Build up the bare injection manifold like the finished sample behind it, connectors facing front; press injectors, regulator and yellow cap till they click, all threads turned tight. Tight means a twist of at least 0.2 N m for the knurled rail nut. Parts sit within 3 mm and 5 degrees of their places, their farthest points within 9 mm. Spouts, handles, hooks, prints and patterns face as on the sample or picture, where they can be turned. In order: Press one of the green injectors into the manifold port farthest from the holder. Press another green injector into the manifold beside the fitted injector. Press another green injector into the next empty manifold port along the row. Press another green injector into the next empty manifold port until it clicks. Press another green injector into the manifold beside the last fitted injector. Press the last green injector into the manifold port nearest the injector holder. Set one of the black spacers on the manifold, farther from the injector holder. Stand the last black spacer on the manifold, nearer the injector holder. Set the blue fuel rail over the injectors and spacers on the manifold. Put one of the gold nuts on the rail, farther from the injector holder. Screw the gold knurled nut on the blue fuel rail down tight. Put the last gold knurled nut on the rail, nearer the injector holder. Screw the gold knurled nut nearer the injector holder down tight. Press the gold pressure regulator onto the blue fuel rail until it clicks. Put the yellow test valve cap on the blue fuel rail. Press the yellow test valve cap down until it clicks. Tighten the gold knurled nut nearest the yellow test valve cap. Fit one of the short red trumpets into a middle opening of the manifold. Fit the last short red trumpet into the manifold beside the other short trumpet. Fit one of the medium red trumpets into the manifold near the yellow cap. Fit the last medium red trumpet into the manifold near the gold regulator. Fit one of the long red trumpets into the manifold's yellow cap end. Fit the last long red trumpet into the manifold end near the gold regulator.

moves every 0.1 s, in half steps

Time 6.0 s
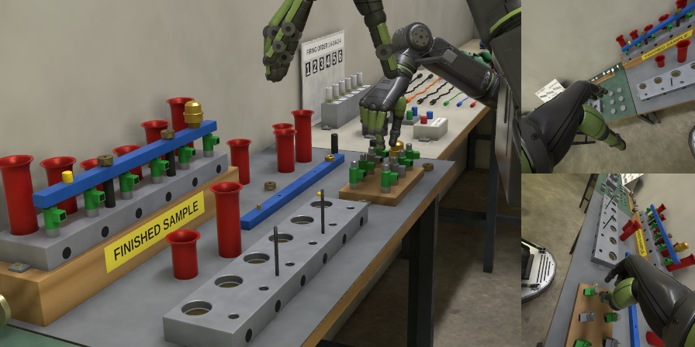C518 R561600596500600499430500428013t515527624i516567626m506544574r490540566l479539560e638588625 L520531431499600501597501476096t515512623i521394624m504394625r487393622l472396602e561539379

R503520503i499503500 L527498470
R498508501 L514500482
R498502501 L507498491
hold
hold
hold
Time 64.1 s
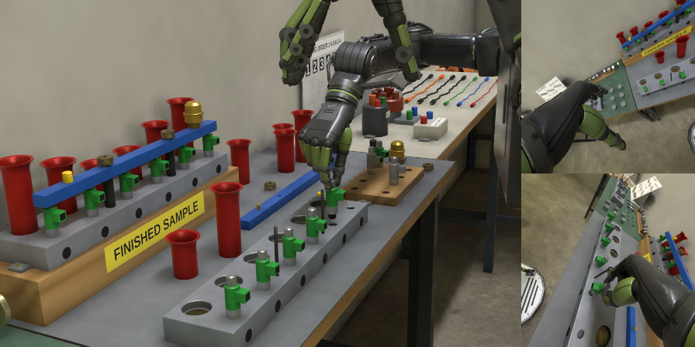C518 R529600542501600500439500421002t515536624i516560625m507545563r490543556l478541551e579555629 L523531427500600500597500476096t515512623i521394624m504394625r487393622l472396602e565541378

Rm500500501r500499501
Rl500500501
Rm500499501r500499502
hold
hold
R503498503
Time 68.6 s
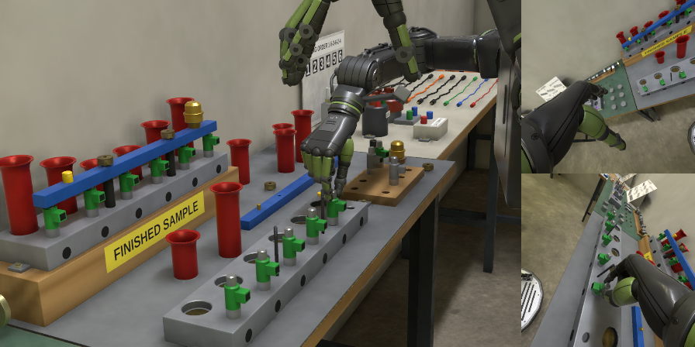C518 R529605542499600494438495422002t516535624i516560626m507544565r490542557l478541552e582558630 L523531427500600500597500476096t515512623i521394624m504394625r487393622l472396602e565542378

R502506499502498499500
R503510501
R503516501t500506498i501493498r500500501
R503524503500500500500
R503530503
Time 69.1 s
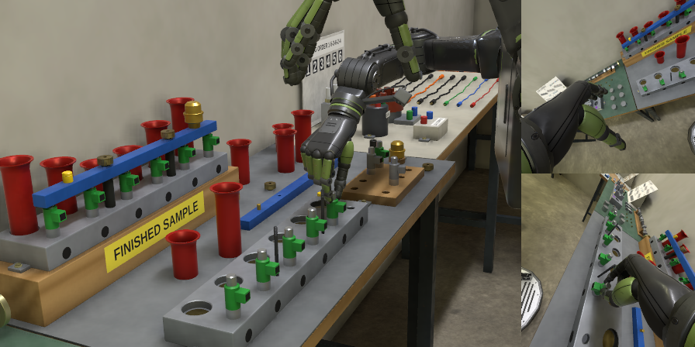C518 R529606542498600494438494421001t515536624i516560626m507544565r490542558l478541552e582559630 L523531427500600500597501476096t515512623i521394624m504394625r487393622l472396602e565542378

R504536505i501494498m500500501l500499501
R502538506m500500502r500500501
R501538504r500500502l500499502
hold
Rm500500501l501500501
Rr500499501
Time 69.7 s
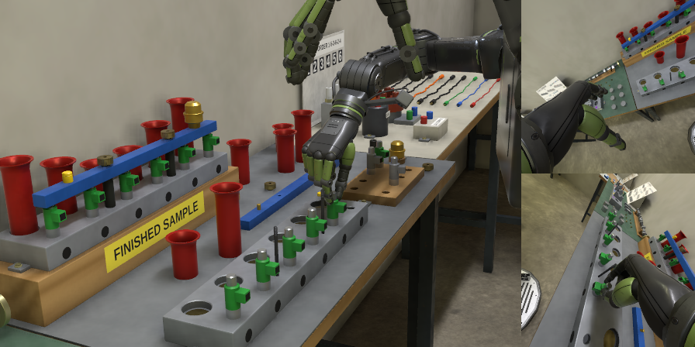C518 R529607542497600494438493421002t515535623i516560625m507544567r490542560l479540554e582559630 L523531427499600500597501476096t515512623i521394624m504394625r487393622l472396602e565542378

R501536504
R501526504
R501516502
R501508502
R501502502t501505499i501495499
R501502502t500502500i500499500
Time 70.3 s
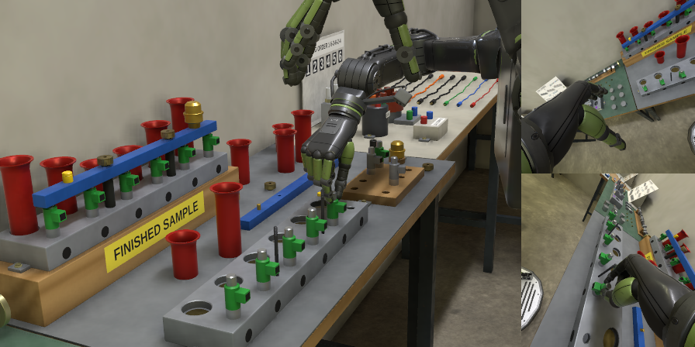C518 R529606542499600495438495421002t515535624i516560625m507544567r490541561l479540554e582559630 L523531427500600500597500476096t515512623i521394624m504394625r487393622l472396602e565542378

R501500502t500499500i500501500
Rt500497500i500504500
Rt500495500i500505500
Rt499492500i499507500m500500502r500500502l500500502
Rt500492500i499504500m500499504r500499503
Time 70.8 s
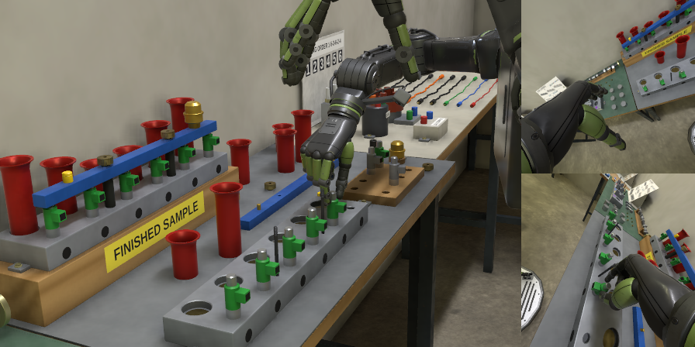C518 R529606542499600495438495421012t515528624i515567625m507544569r490541562l479540556e582559630 L522531427500600500597500476096t515512623i521394624m504394625r487393622l472396602e565542378

Rt500496500r500499503
Rm499499503r500500502l500500502
R503494501m499500502r500500502
R503486501m500500502r500500502l500500502
R503468503m500501502
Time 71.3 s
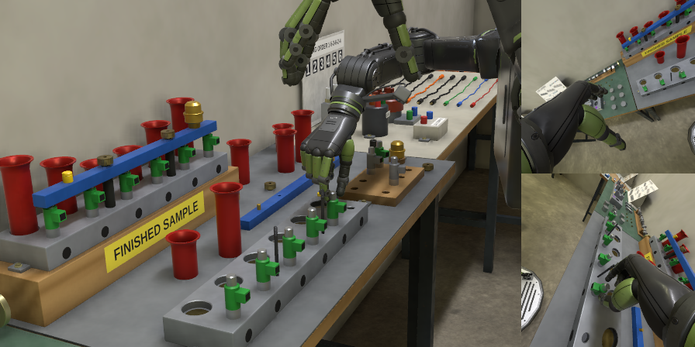C518 R529605542499600495438495421015t515525624i515568625m506543573r490540565l478540558e582558630 L523531427500600500597500476096t515512623i521394624m504394625r487393622l472396602e565542378

R506454510l500499501
R514454535e535472518
R526462565500502500500e570474530
R537476595500506500500l501500501e605478536
R545486614502510499500
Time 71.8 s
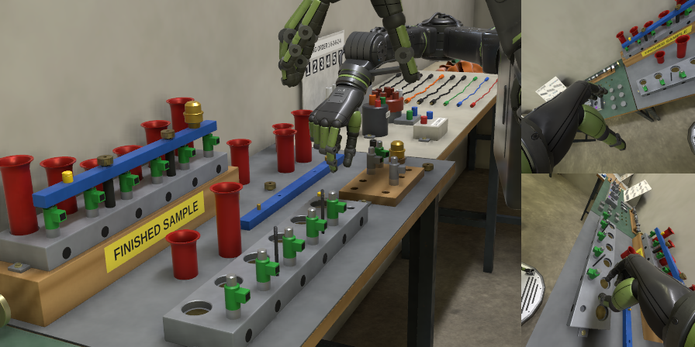C518 R535596558499600495436495423015t515525624i515568625m506544574r490540566l479539560e596552636 L522531427500600500597500476096t515512623i521394624m504394625r487393622l472396602e565542378

R546492622502512499500
R546496622502514499500
R546498622501516497500
R545498620503518497500
R544498622504518499500
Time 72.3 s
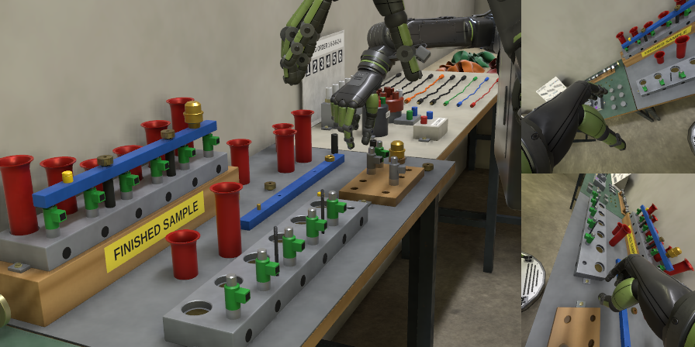C518 R547595590499600497425497433015t515525624i515568625m506544574r490540566l479539560e631550637 L523531427500600500597500476096t515512623i521394624m504394625r487393622l472396602e565542378

R543498621504518499500
R544498622503516497500
R543498621503516497500
R543500621502514499500
R542504619502512499500
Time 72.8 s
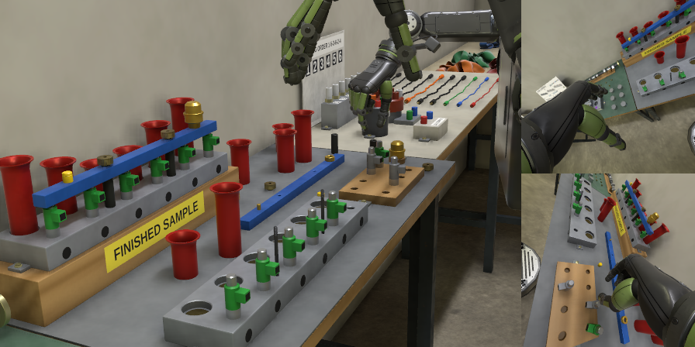C518 R558594623499600498417499445015t515525624i515568625m506544574r490540566l479539560e650547631 L523531427500600500597500476096t515512623i521394624m504394625r487393622l472396602e565542378

R538512608501508497500e519504493
R531518591501506497500
R520524561
R512528532
R504520511
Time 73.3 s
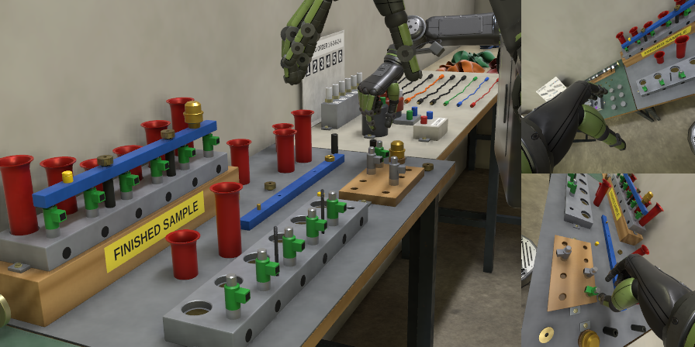C518 R564600640500600499415500448015t515525624i515568625m506544574r490540566l479539560e652547630 L523531428500600500597500476096t515512623i521394624m504394625r487393622l472396602e565542378

R501510502
hold
hold
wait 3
R497498499
R495498498
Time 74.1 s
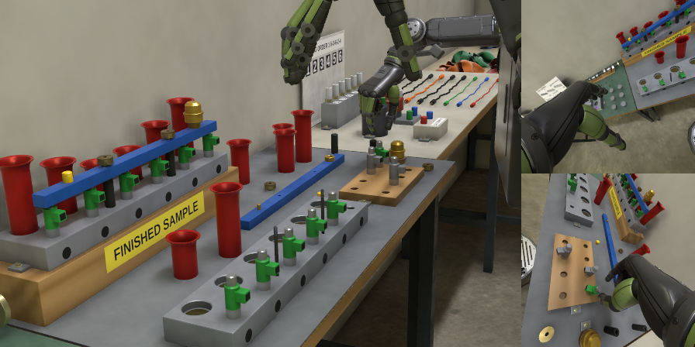C518 R564601641501600499415500448015t515525624i515568625m506544574r490540566l479539560e652547630 L523531427500600500597500476096t515512623i521394624m504394625r487393622l472396602e565542378

hold
hold
hold
R499502498
R499508498
R500520500
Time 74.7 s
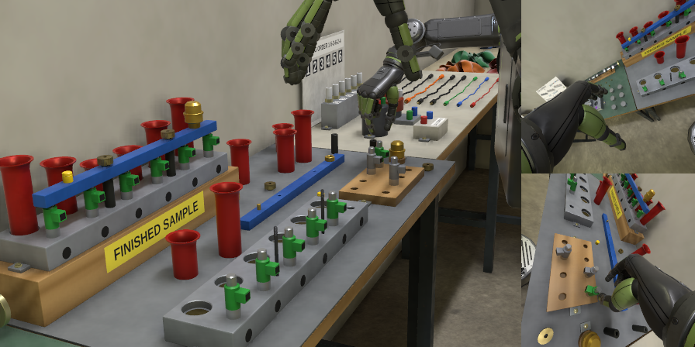C518 R564602640501600499415500448015t515525624i515568625m506544574r490540566l479539560e652547630 L523531427500600500597500476096t515512623i521394624m504394625r487393622l472396602e565542378

R500532500
R500536500
R498532501t500504500i500495500
R497522499
R499510498503500501500t500504500i500495500
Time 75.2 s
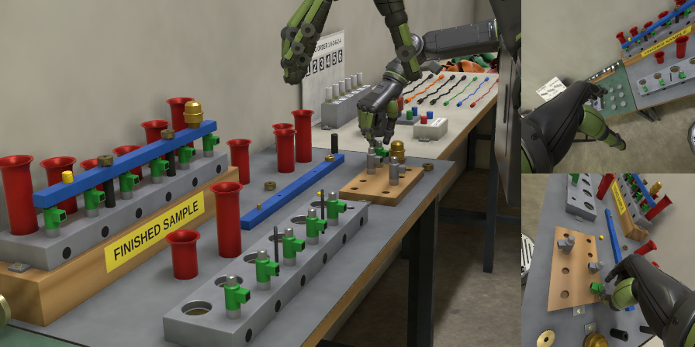C518 R564610640501600499415500448011t515528624i515565625m506544574r490540566l479539560e651547631 L523531428500600500597500476096t515512623i521394624m504394625r487393622l472396602e565542378

Rt500503500i500495500
R502500499t500503500i501495500
Rt500503500i501495500
Rt500503500i501495500
Rt500501500i499500500
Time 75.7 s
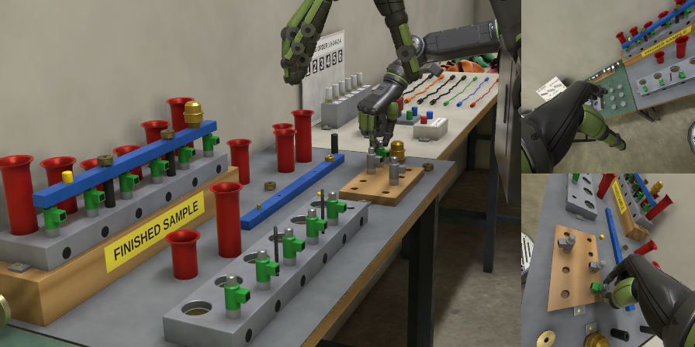C518 R564611640500600500415500448004t515532624i516559626m506544574r490540566l479539560e651547630 L523531427500600500597500476096t515512623i521394624m504394625r487393622l472396602e565542378

Rt500504499i500494498l500500499
Rt501510497i502489496m500500497r500500497l500500497
Rt501513496i502485495
Rt501513496i502487495m500500497r500500497l501500497
R498494501t501514496i502486495m500500497r500500497
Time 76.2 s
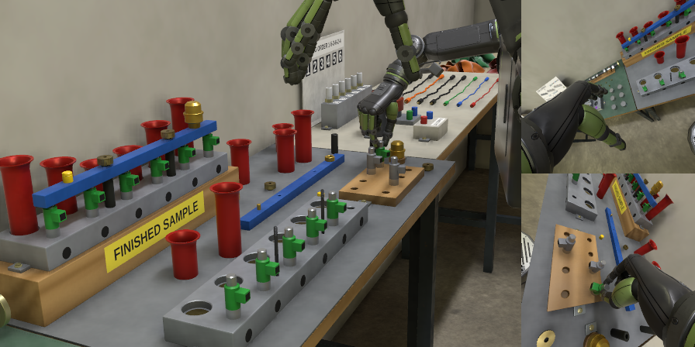C518 R564611640500600500415500448002t515533624i516557625m506544571r490540563l479539557e651547630 L523531427500600500597500476096t515512623i521394624m504394625r487393622l472396602e565542378

R498486501m500500497r500500497l501501498
R499468498m500500497r500500497l500500498
R499446498
R499420496m500500497r500501497l500500498
R496402491
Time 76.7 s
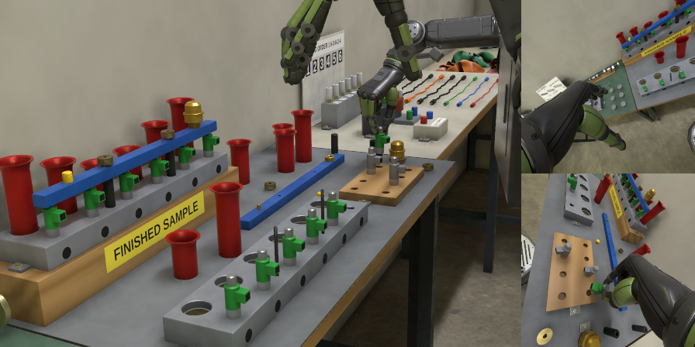C518 R564600640500600500415500448002t515533624i516557625m506544567r490540559l479540554e652547630 L523531428500600500597500476096t515512623i521394624m504394625r487393622l472396602e565542378

R491408471499498498500
R481428447499494498500m500500497r499501499l500501498e488506507
R472454417499490498500e482508509
R463478396499488498500
R459498385500484500500m500501499r500501499l500501499
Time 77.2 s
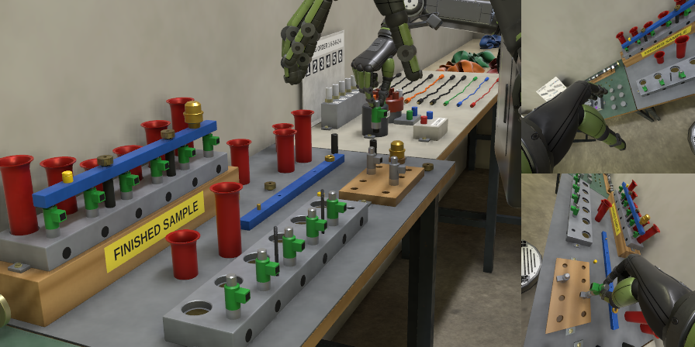C518 R558584624501600500418501443002t515533624i516557625m507544563r490542557l478541551e649547631 L523531428500600500597501476096t515512623i521394624m504394625r487393622l472396602e565541378

R459512381500480500500
R460518382499480498500
R461518384499480498500
R461518384500480500500
R461518384498482501500
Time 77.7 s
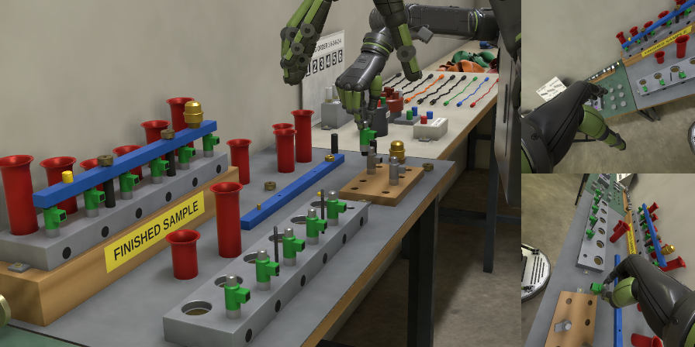C518 R548588592502600501430503429003t515533624i516557625m507545563r490542556l478542551e632548637 L523531427500600500597500476096t515512623i521394624m504394625r487393622l472396602e565541378

R461520384498484501500
R462524388500486500500e390512505
R468530403500490500500e397510495
R476532421498494501500
R487534449
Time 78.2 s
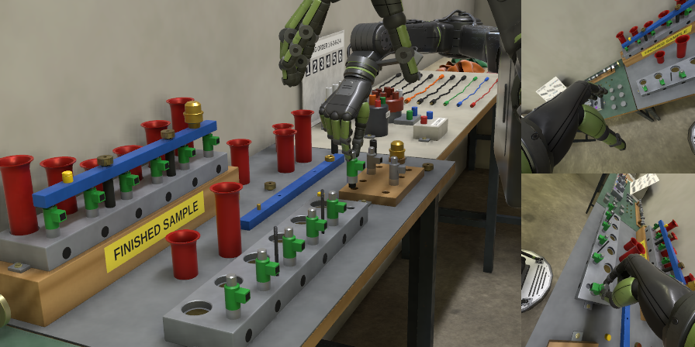C518 R539596565503600501438503421003t515533624i516557625m507545563r490542556l478542551e605552637 L522531427500600500597500476096t515512623i521394624m504394625r487393622l472396602e565542378

R494528474
R500518494501500502500
R503508501
hold
R501500502
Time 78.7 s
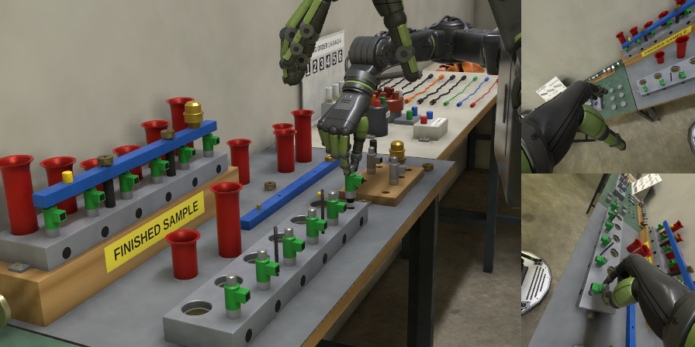C518 R538600561502600501438502421003t515533624i516557625m507545563r490542556l478542551e602554637 L523531427500600500597500476096t515512623i521394624m504394625r487393622l472396602e565541378

hold
hold
hold
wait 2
R503498503
hold
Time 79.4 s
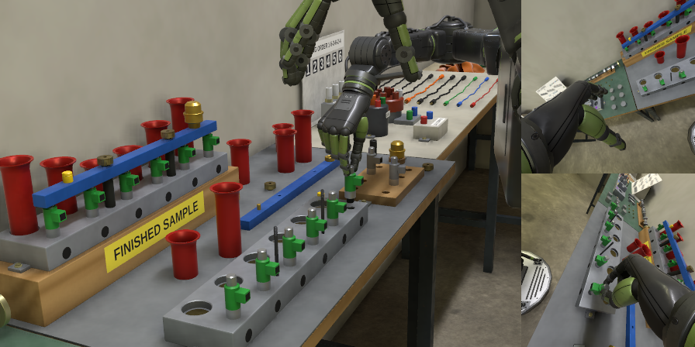C518 R538600562502600501438502421003t515533624i516557625m507545563r490542556l478542551e602554637 L523531427500600500597500476096t515512623i521394624m504394625r487393622l472396602e565541378

hold
hold
R502502499498500501500
R502508499496502501500
R503516501496502501500
R503522501
